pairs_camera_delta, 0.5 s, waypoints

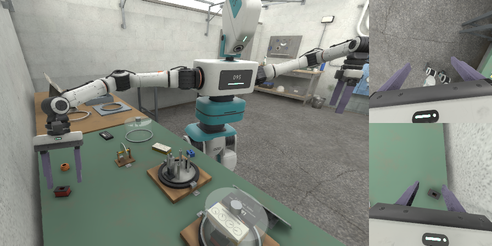R -410 201 587, 7 99 8, -89 10 -44, 72. L 699 -76 787, -4 91 41, -49 34 -80, 128. Base. Camera 1363, 3 -91 -41

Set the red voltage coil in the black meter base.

R: position x=-36 y=-1 z=+22 rotation rx=-2.7 ry=+18.7 rz=+3.6 | L: position x=+0 y=+0 z=+0 | base forward=+0 left=+0 turn_left=+0.0
